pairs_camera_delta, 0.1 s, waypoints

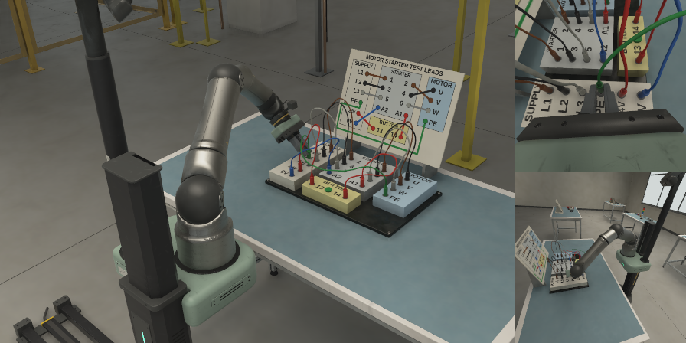R 160 -64 2012, 61 79 -4, -60 43 -67, 12. Base. Camera 1888, -7 -87 -49

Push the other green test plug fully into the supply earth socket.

position x=-2 y=+6 z=+9 rotation rx=-3.5 ry=+2.9 rz=-4.5 grip=-12 | base forward=+0 left=+0 turn_left=+0.0
